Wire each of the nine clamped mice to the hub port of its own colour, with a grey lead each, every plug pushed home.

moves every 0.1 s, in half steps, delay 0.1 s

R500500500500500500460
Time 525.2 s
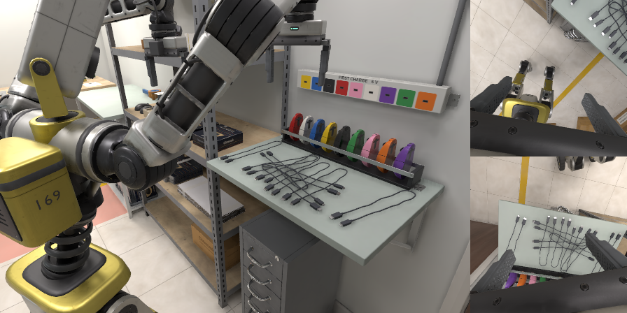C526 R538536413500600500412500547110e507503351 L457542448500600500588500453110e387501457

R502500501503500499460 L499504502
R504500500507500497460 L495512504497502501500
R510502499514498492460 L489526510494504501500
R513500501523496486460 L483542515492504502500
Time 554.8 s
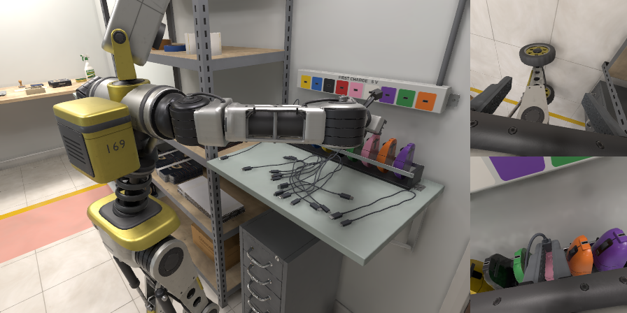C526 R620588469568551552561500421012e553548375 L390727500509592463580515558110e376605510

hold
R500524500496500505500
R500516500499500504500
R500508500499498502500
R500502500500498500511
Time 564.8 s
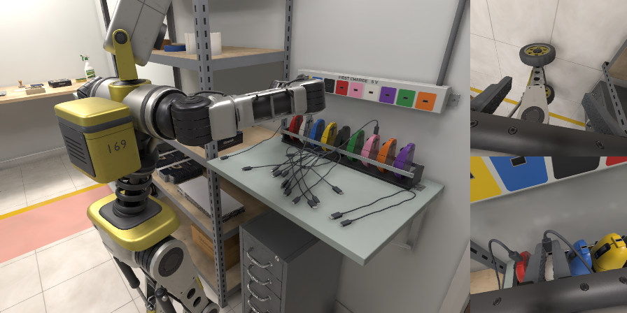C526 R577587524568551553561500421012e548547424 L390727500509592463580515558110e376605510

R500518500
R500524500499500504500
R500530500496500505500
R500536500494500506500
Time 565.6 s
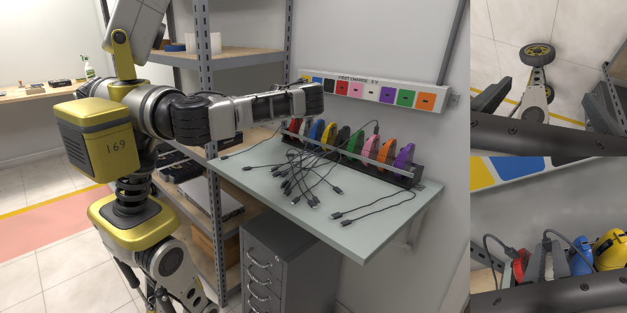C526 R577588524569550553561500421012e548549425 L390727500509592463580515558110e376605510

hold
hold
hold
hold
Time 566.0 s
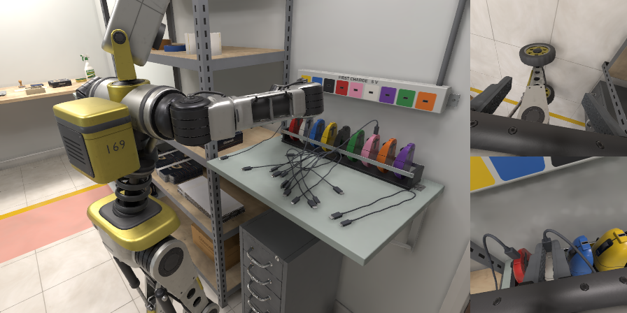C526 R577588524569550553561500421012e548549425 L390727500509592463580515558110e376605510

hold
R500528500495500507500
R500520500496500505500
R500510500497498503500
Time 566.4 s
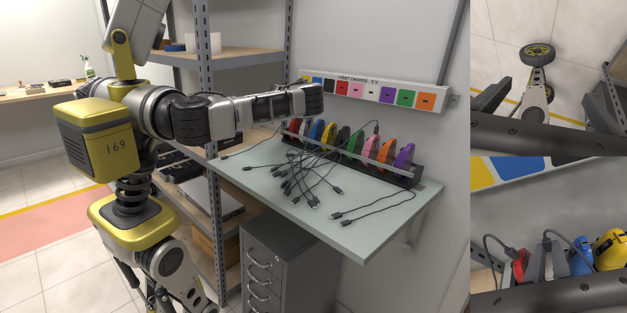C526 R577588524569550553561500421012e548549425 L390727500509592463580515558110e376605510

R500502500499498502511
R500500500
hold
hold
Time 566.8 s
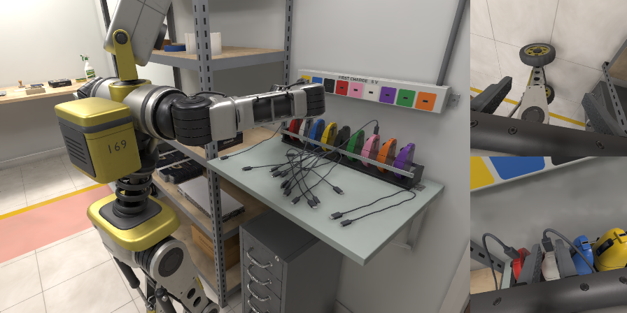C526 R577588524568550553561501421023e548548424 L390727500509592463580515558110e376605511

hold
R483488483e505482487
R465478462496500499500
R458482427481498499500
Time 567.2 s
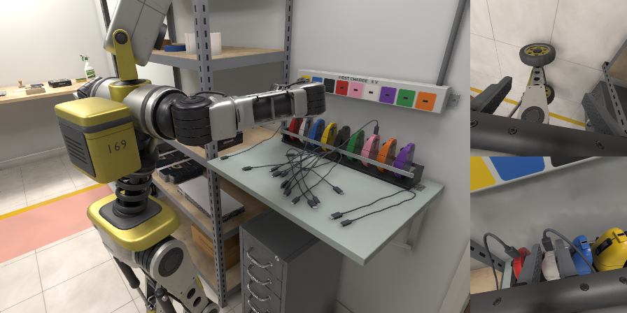C526 R574587521568551553562500421023e550545421 L390727500509592462580515558110e376605511

R462500399463496503500
R474518380442492507500
R483532372428486512500
R487538372424482517500e506472453
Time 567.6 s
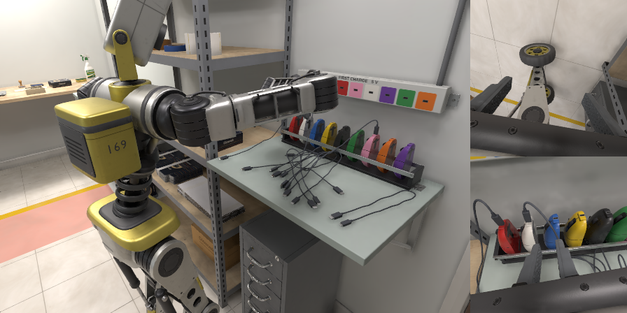C526 R567588499564567537566477428023e553539409 L390727500509592463580515558110e376605511

R489540373424478521500e504474453
R490540371425474526500e504486455
R488540370427472531500
R490538371431472537500
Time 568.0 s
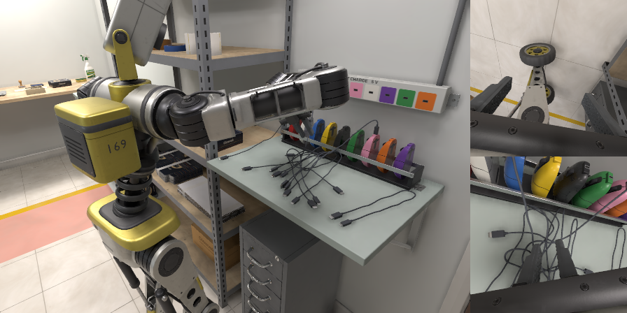C526 R565596471548588503581457461023e554536399 L390727500509592462580515558110e376605511

R490538371436470541500
R490542371441470546500
R488546374444472550500
R490552381454476545500
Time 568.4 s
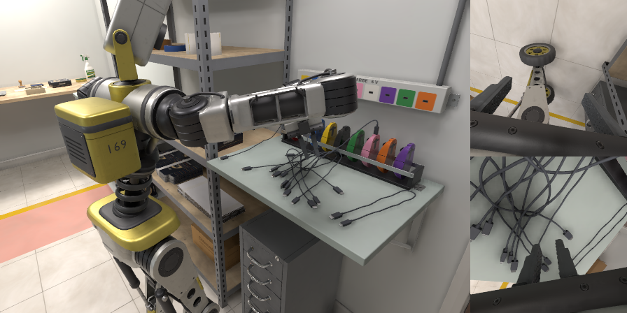C526 R562606440519591464598481501023e555540389 L390727500509592463580515558110e376605511

R491554395465480536500
R493548419481488523500
R495538449492496510500
R498522476
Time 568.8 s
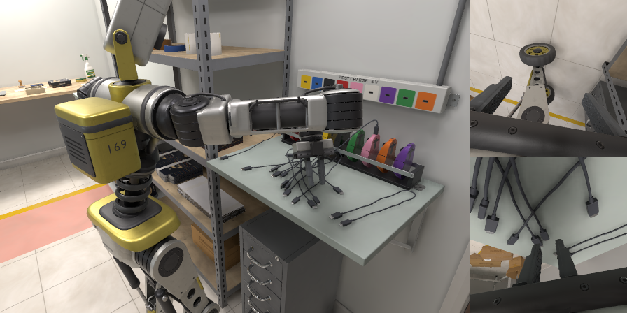C526 R561616422506587450599500513023e554545381 L390727500509592463580515558110e376605511

hold
hold
hold
R497510503504498499493
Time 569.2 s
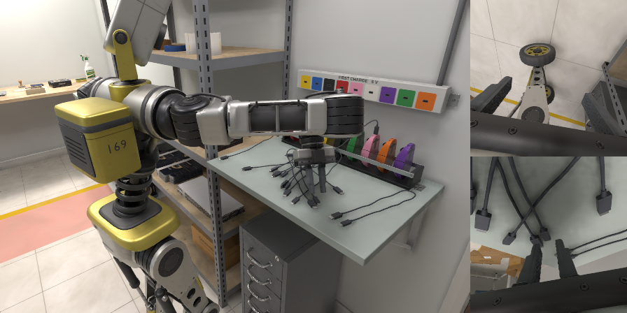C526 R561617421506587450599500513023e554546381 L390727500509592463580515558110e376605511

R496522505508496501500e499500496
R497524503510496502500
R501520503508498501500
R506514500
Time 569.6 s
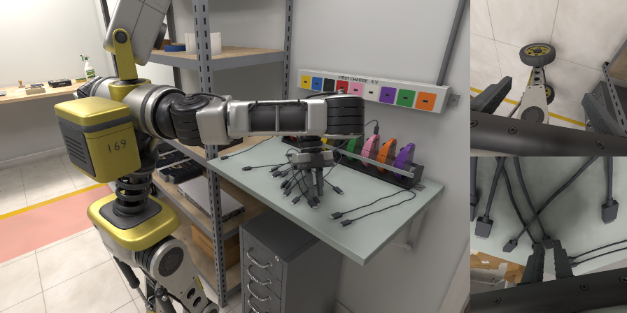C526 R561622422507589456599500515016e554546379 L390727500509592463580515558110e376605510

R511506500
R508504496
R505504493
hold
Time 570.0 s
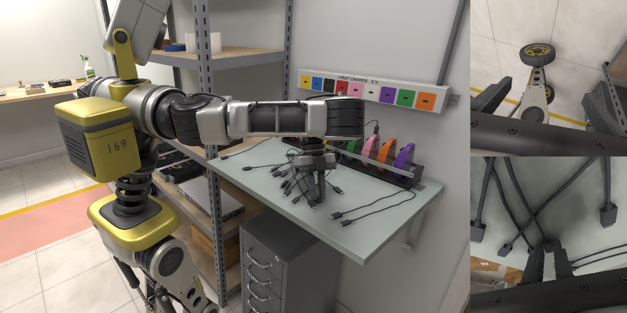C526 R562623421507590456599500515016e554547379 L390727500509592462580515558110e376605510

hold
R500500500500498500484
hold
hold
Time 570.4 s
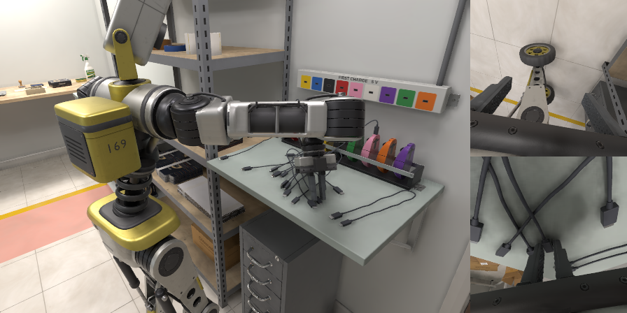C526 R562623421507590456599500516012e554547378 L390727500509592463580515558110e376605510

hold
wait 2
R505472508503502499500
R516444521504504495500
R535428545518512479500
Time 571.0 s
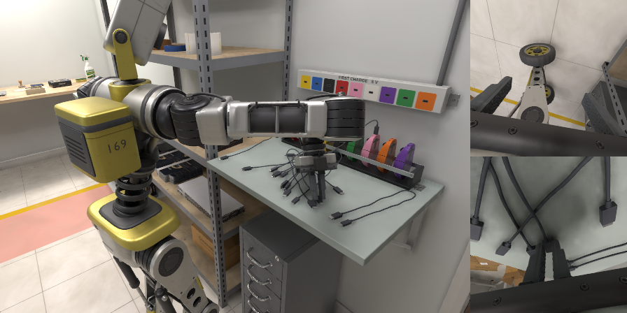C526 R563619422507590457599499515012e554545378 L390727500509592463580515558110e376605510

R553426566533522463500
R560432575547532453500
R561440578556536452500e495484485
R561446578563536455500e494490481
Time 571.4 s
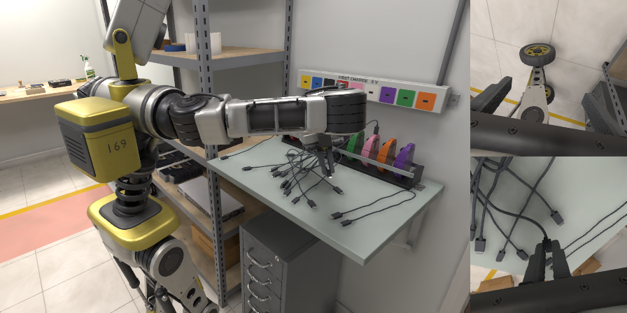C526 R574604437527594480595470492012e553541376 L390727500509592462580515558110e376605510

R561446578566534460500e495498483
R563446578570532466500e497504486
R562446580574530472500
R563448578578528477500
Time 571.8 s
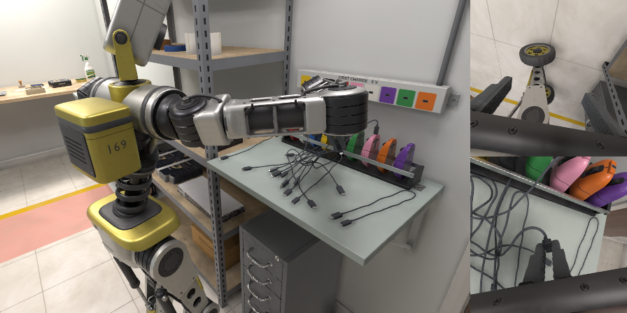C526 R588592454552584516577461450012e552541373 L390727500509592463580515558110e376605511

R565452579579524482500
R571464581575520487500
R574478582567514490500
R565500566543508494500e510512542
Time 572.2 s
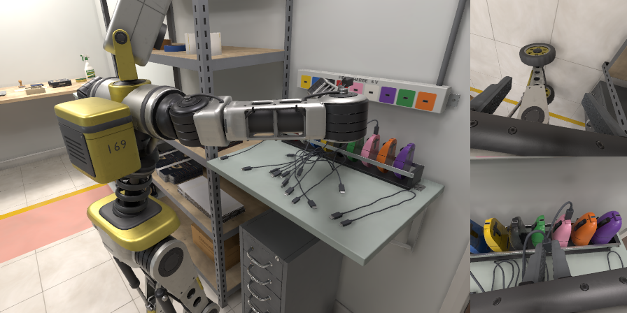C526 R603582472566558547563490423012e553546376 L390727500509592463580515558110e376605510

R548516543518502498500
R527514520
hold
hold
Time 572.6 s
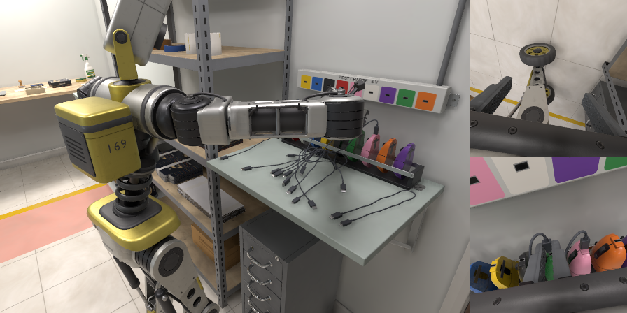C526 R611584480568550553561500421012e554546382 L390727500509592463580515558110e376605510

hold
hold
hold
hold
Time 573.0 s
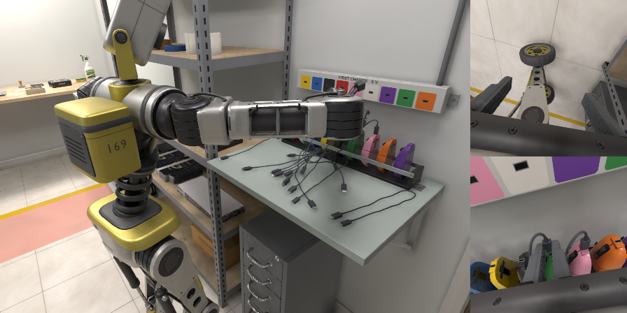C526 R611584480568551553561500421012e554546382 L390727500509592462580515558110e376605510

hold
hold
R502506501
R502512501
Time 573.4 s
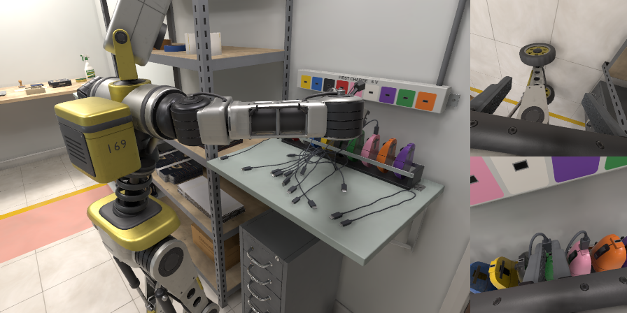C526 R611584480568551553561500421012e554547382 L390727500509592463580515558110e376605510

R500514500
R500514500
R500516500
R500522500499500502500
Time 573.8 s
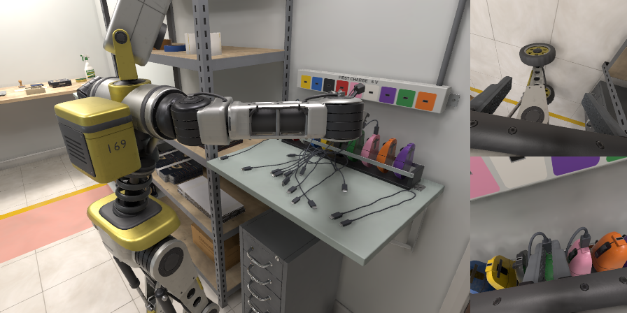C526 R611587480569550553561500421012e554548382 L390727500509592463580515558110e376605510

R500528500498500506500
R500534500495500507500
R500540500493500508500
R500540500
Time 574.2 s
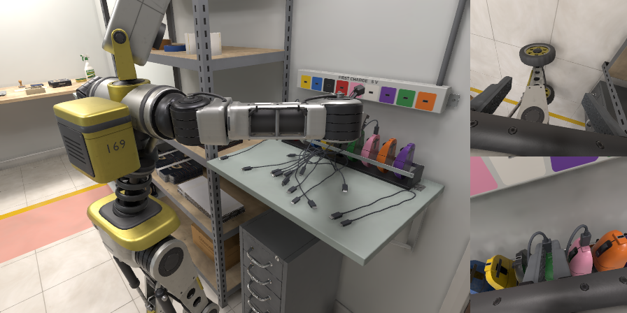C526 R611588480568550553561501421012e555548382 L390727500509592463580515558110e376605510

R500538500
hold
hold
hold
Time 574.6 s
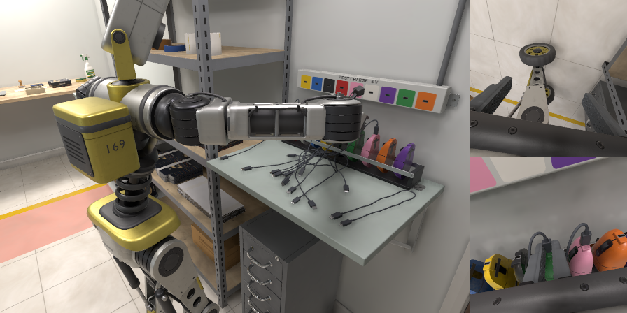C526 R611588480569550553561500421012e555549382 L390727500510592463580515558110e376605510

hold
R500528500495500507500
R500520500496500505500
R500510500497500503500
R502502501499500502511
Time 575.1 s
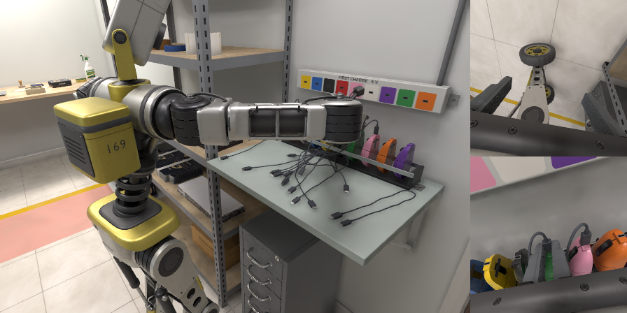C526 R611588480569550553561500421012e555549382 L390727500509592463580515558110e376605510

R502500501
hold
R497498501
hold
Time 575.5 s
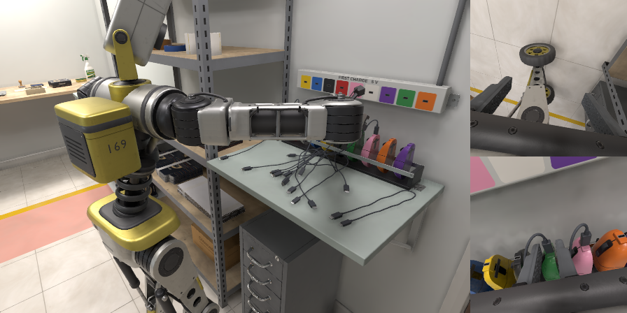C526 R611588480568550553561501421023e555548382 L390727500509592463580515558110e376605510

hold
hold
R483490488
R463480474499500502500e492486463
R433486463491504518500
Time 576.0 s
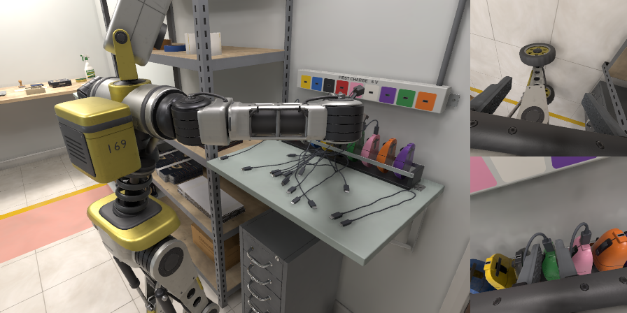C526 R608586477568551553561501421023e554547378 L390727500509592463580515558110e376605510

R406502460481508536500
R390524462473510550500
R385542465467514560500
R384554468464516564500
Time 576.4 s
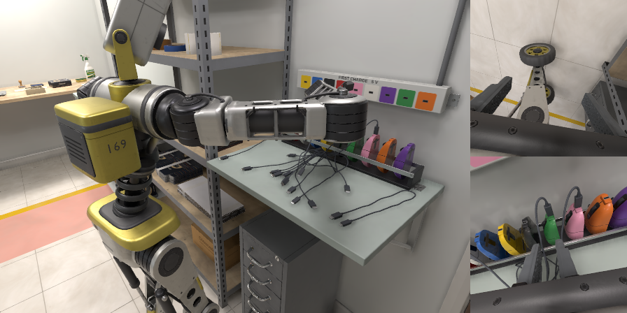C526 R588588469553575540555505417023e553544377 L390727500509592463580515558110e376605510

R382558472462518563500e508488543
R393566474462518557500e508494550
R408568477466516547500e506504547
R436562483479510529500
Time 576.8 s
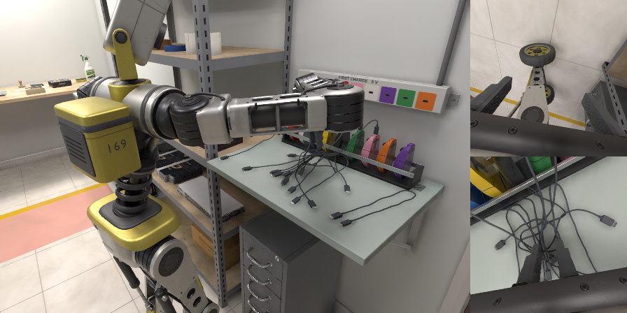C526 R565601463518598511542502409023e555543386 L390727500509592462580515558110e376605510

R465546491491504512500
R484524496
hold
hold
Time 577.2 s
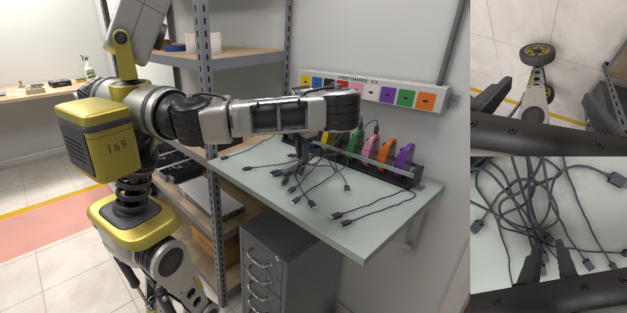C526 R558610461510599504539500408023e555545388 L390727500509592463580515558110e376605511

R500500500
R501502498502498501496
R498508493510484502500
R498516487518470502500
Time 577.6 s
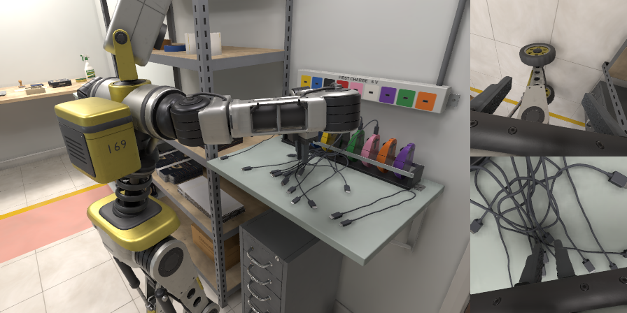C526 R558610461509599507543503410019e555545385 L390727500509592462580515558110e376605511

R499520480525458503500
R499522478530450500500
R500526483529456498500
R502528490523466496500
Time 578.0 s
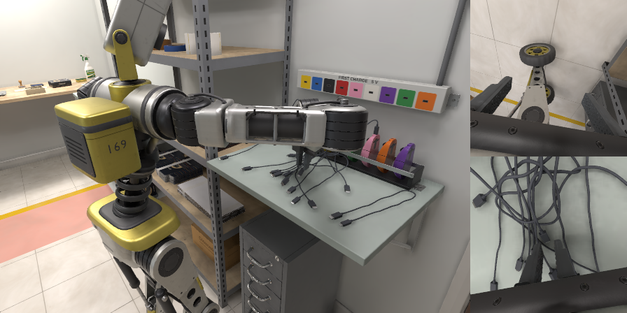C526 R558616456502595531572520434019e552550370 L390727500509592463580515558110e376605510

R504524501513480498500
R507520509
R502510511
R495502509
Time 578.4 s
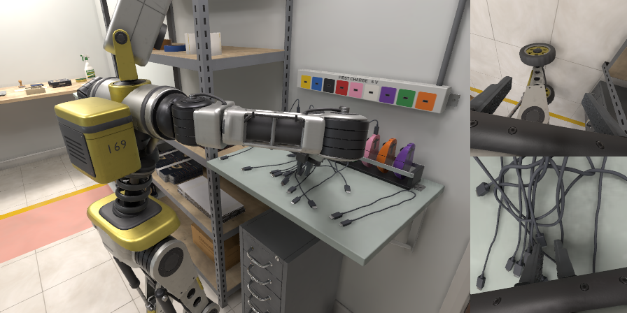C526 R558620458500594535576523439019e551551369 L390727500509592462580515558110e376605510

R491496507
R491496507
hold
hold
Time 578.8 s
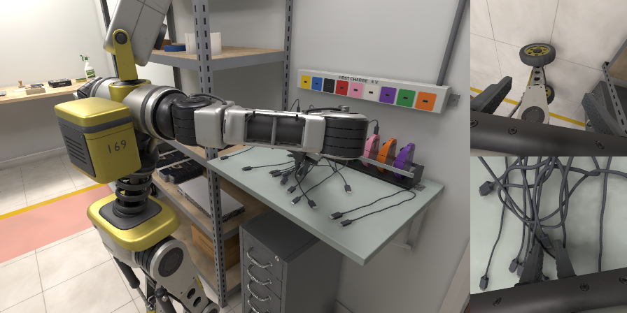C526 R557619459500594535576522439019e552551370 L390727500509592463580515558110e376605510

hold
hold
R501508509499498496500
R502514513500496494500
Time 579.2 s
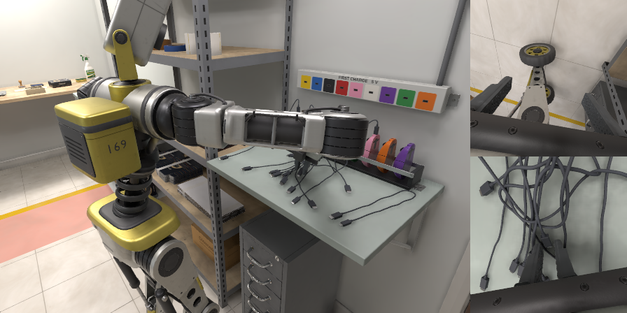C526 R557620460502594535577521439019e552551370 L390727500509592463580515558110e376605510

R500510511
hold
hold
R503500499500500500481
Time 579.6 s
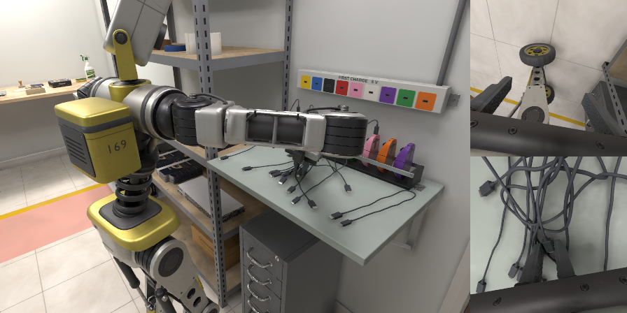C526 R557621461502594535577520440018e552552372 L390727500509592463580515558110e376605510

hold
R500500500
hold
hold
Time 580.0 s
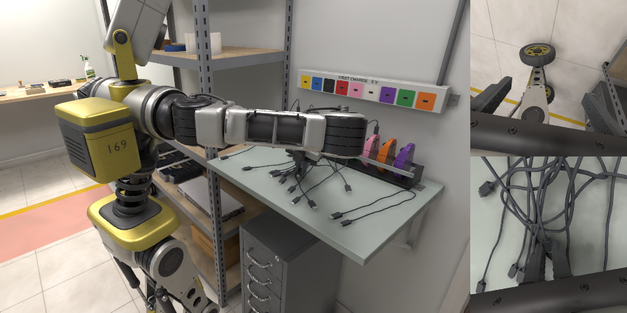C526 R557621461502594535577520440012e552552372 L390727500509592463580515558110e376605510

hold
R500474500
R500444500501502498500
R503410499507506488500e491474478
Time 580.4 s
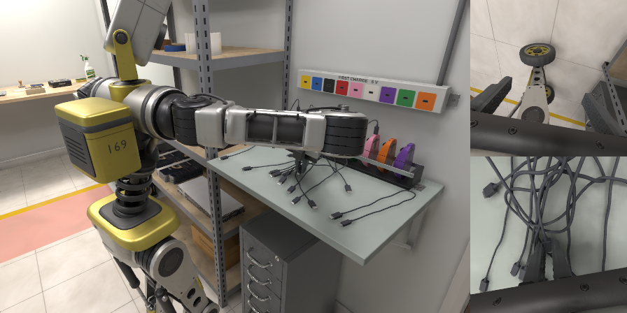C526 R557615461503594535577520440012e552550371 L390727500509592462580515558110e376605510

R507390498513510475500e488472468
R526386510519514466500
R550396527523518460500
R578420548526520456500
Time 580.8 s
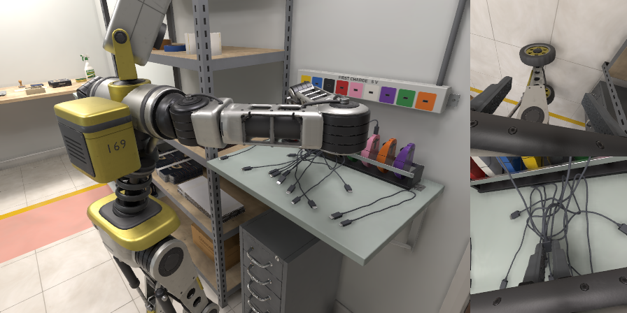C526 R563591463529584546574510434012e550546366 L390727500509592463580515558110e376605510

R598444563529520455500
R608464571529518455500e515500546
R609472574528518457500e516504555
R606486572525516460500e516510567
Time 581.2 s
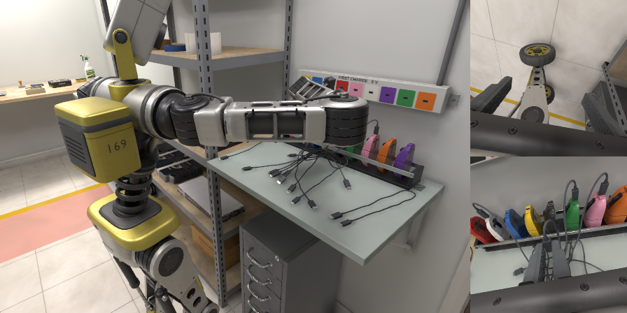C526 R588581480563555555565502424012e553545376 L390727500509592463580515558110e376605510

R597502567521512467500
R573516552511506481500
R547522534
R524516517501500498500
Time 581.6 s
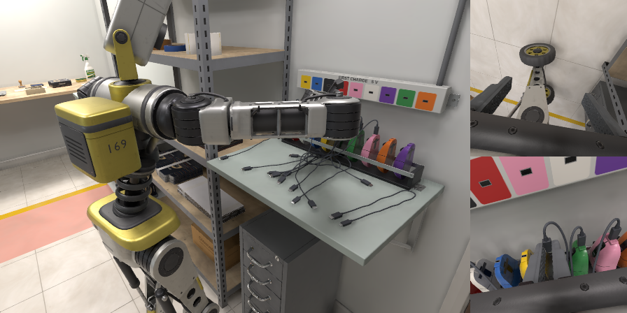C526 R602583490571543556562500421012e555549388 L390727500509592463580515558110e376605510

hold
R502502501
R500500500
hold
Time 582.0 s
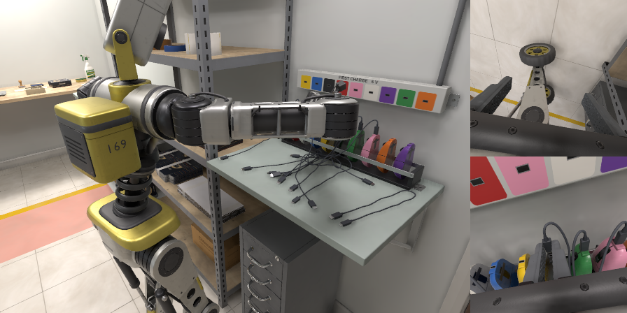C526 R602584491571543556562500421012e555549389 L390727500509592463580515558110e376605510

hold
hold
hold
hold
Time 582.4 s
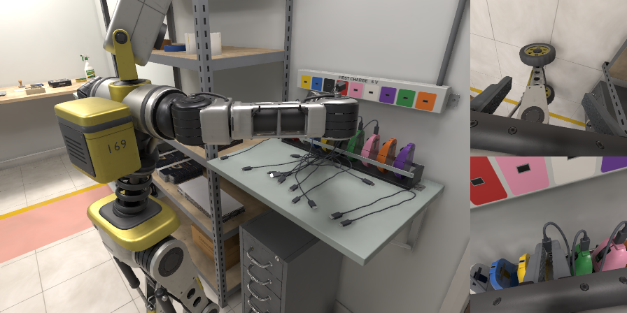C526 R602584491571543556562500421012e555549389 L390727500509592462580515558110e376605510

hold
hold
hold
hold
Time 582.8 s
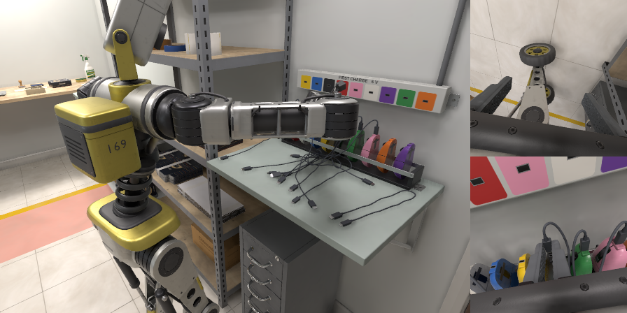C526 R602584491571543556562500421012e555549389 L390727500509592462580515558110e376605510

hold
hold
hold
hold
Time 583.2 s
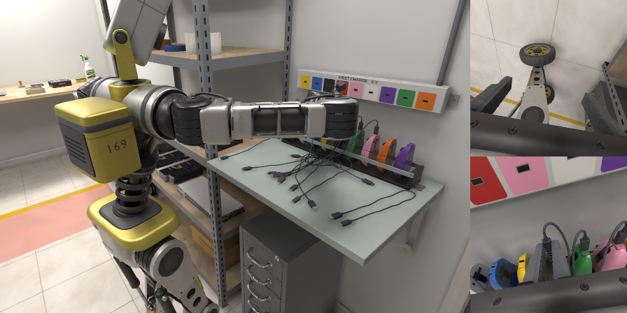C526 R602584491571543556562500421012e555549389 L390727500509592463580515558110e376605510

hold
hold
hold
hold
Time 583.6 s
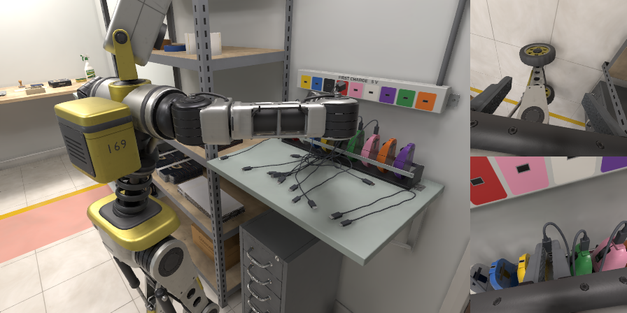C526 R602584491571543556562500421012e555549389 L390727500509592463580515558110e376605510

hold
hold
hold
hold
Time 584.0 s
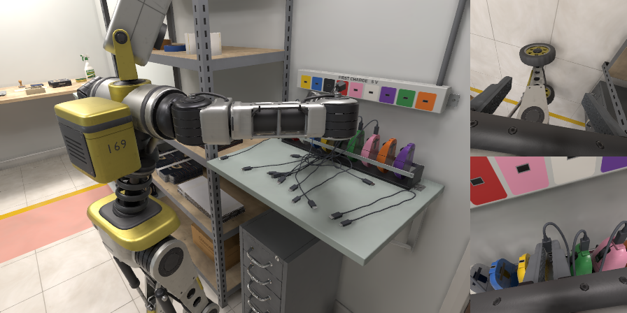C526 R602584491571543556562500421012e555549389 L390727500509592463580515558110e376605510

hold
hold
R500506500
R500510500500502500500
